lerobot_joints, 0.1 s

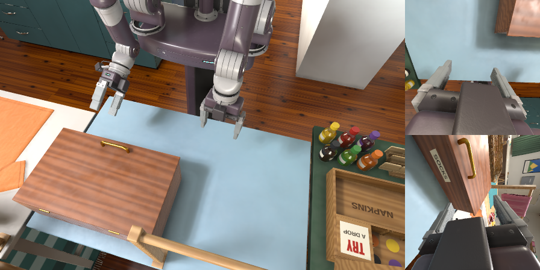R joints 5 0 75 117 2 -72 -90, 393 -226 1009, 86 -11 -50, 49 -5 87, 94. L joints -4 -3 46 105 0 26 -4, 386 168 1049, 12 -1 -99, -13 -99 -1, 94. Torso joints 803. Base. Camera 809 225 1657, -53 -14 -84, -27 96 1
{"right_j1.pos": 5.2, "right_j2.pos": -0.1, "right_j3.pos": 75.3, "right_j4.pos": 116.6, "right_j5.pos": 1.8, "right_j6.pos": -72.0, "right_j7.pos": -90.2, "right_grip.pos": 100, "left_j1.pos": -3.6, "left_j2.pos": -3.4, "left_j3.pos": 45.6, "left_j4.pos": 104.6, "left_j5.pos": 0.3, "left_j6.pos": 26.5, "left_j7.pos": -4.5, "left_grip.pos": 100, "t1.pos": 803.2, "forward.pos": 0.0, "left.pos": 0.0, "turn_left.pos": 0.0}

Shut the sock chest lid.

{"right_j1.pos": 5.5, "right_j2.pos": -1.4, "right_j3.pos": 73.3, "right_j4.pos": 118.8, "right_j5.pos": 1.3, "right_j6.pos": -69.2, "right_j7.pos": -89.8, "right_grip.pos": 100, "left_j1.pos": -3.6, "left_j2.pos": -3.7, "left_j3.pos": 45.7, "left_j4.pos": 105.0, "left_j5.pos": 0.2, "left_j6.pos": 26.3, "left_j7.pos": -4.4, "left_grip.pos": 100, "t1.pos": 803.1, "forward.pos": 0.0, "left.pos": -0.1, "turn_left.pos": 0.0}
